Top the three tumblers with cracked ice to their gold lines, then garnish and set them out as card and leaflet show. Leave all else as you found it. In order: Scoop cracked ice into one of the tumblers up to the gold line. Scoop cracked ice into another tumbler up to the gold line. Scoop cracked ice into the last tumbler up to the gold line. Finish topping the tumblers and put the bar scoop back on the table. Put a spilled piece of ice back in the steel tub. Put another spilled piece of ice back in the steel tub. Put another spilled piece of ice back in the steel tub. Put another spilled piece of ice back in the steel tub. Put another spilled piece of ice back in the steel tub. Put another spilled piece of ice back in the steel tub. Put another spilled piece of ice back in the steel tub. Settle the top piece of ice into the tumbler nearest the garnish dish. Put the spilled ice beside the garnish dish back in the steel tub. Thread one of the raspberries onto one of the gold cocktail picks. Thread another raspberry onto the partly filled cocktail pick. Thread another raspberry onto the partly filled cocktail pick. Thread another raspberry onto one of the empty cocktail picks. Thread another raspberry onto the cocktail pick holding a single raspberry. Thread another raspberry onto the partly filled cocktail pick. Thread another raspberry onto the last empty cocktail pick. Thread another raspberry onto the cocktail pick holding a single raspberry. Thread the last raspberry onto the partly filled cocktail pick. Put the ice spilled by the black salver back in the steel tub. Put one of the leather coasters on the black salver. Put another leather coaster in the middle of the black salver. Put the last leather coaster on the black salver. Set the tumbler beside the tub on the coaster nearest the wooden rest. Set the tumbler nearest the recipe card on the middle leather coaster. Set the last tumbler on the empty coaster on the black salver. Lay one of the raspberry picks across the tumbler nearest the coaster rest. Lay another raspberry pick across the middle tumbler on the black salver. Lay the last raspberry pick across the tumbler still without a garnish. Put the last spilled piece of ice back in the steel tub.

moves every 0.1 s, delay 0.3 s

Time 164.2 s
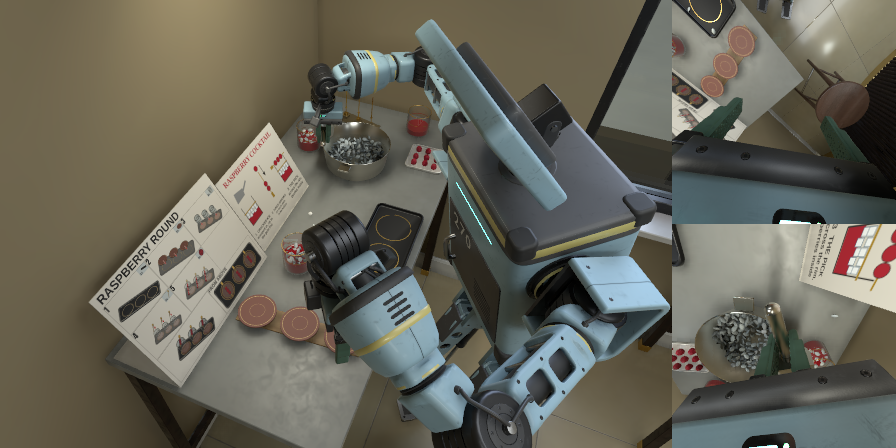C547 R493739556500600510400499505015e567683571 L500683359500600500522500402110e547663309

R522480501481500502500e529512498
R522479501481500502500
R520480501483499502500
R516485502487499502500
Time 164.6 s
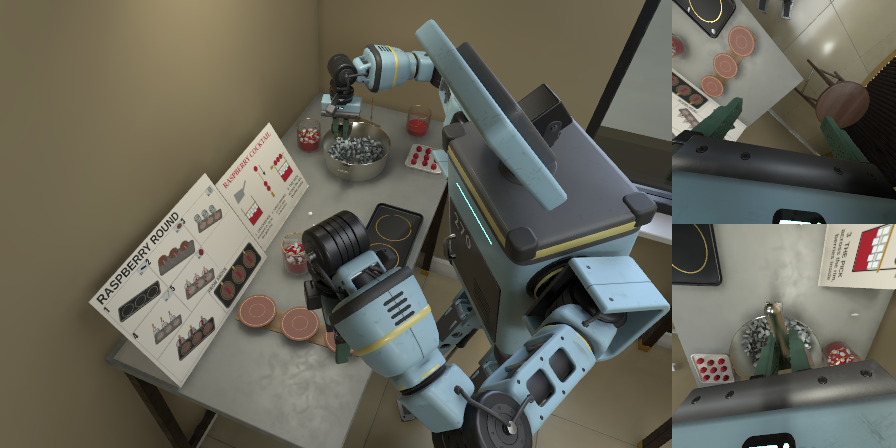C547 R505733555498600491401499514015e582685571 L500683359500600500522500402110e547663309

R511489501491500501500
R506494500495500501500
hold
hold
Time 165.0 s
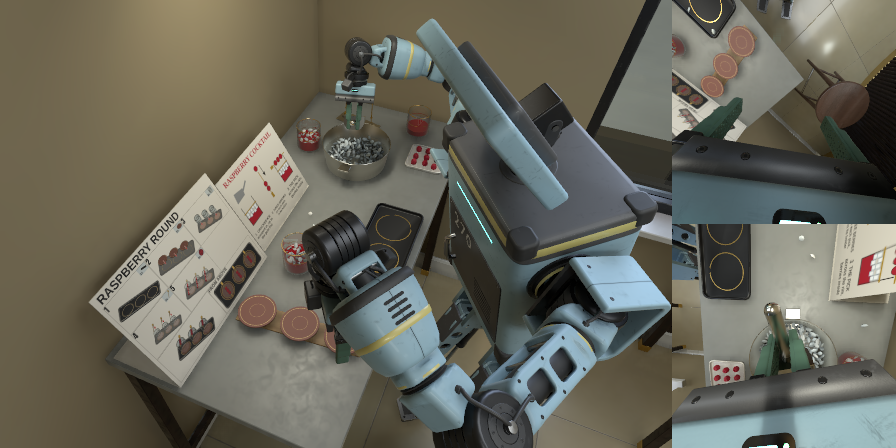C547 R514725555495594467401500513015e592690570 L500683359500600500522500402110e547662309

hold
hold
hold
R499506494497500500500
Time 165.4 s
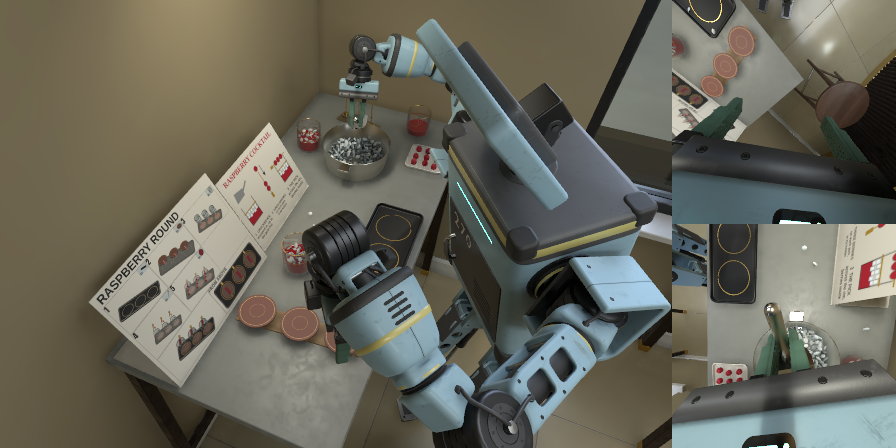C547 R516723555494593463401499513015e593690570 L500683359500600500522500402110e547662309

R498514487494500500500
R497522480490501501500e503509498
R497526477487501502500e504513497
R498523483488500502500
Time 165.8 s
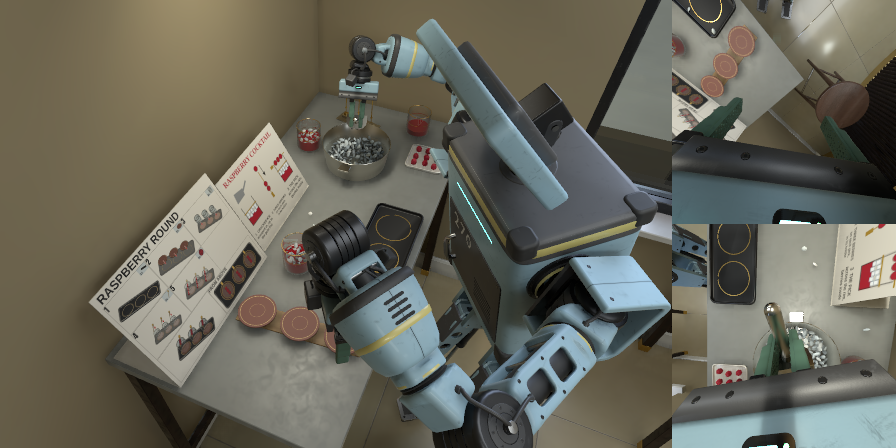C547 R515725554494592461401500513015e593690570 L500683359500600500522500402110e547662309

R499518492491500501500
R500514499494500501500
R500512504496500501500
R500510506496500501500
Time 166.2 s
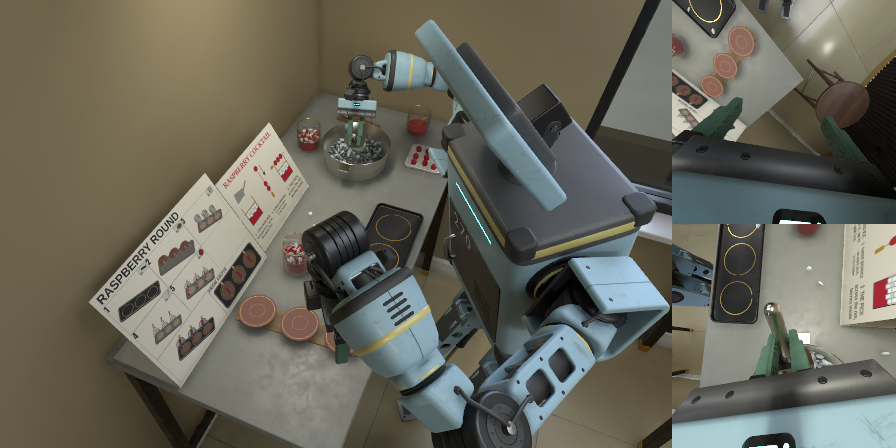C547 R514735546493584446401500514015e595694569 L500683359500600500522500402110e547663309

R500510506496500501500
R501510505
R501510503501500500500
R500509503503500499500
